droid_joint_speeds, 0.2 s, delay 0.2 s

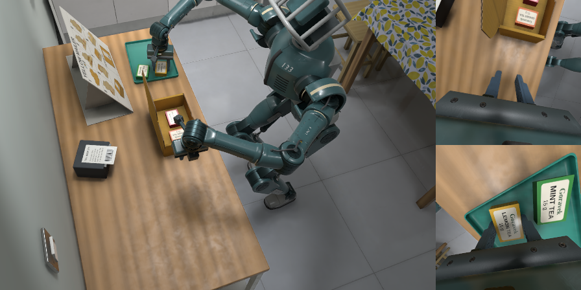R joints 104 54 -114 89 -82 77 -39, 503 -331 819, 1 0 -100, 95 -32 1, 51. L joints 101 41 -83 69 -75 97 -60, 561 242 981, 3 -26 -97, -100 1 -4, 30. Torso joints 273. Base. Camera 770 920 2120, -24 -50 -83, -94 34 6

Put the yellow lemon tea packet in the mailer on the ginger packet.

[0.19, -0.12, 0.15, 0.05, 0.12, 0.28, 0.04, 0.58, 0.00, -0.01, 0.00, -0.02, 0.00, 0.00, -0.01, 0.73, 0.000, 0.000, 0.000, 0.00]
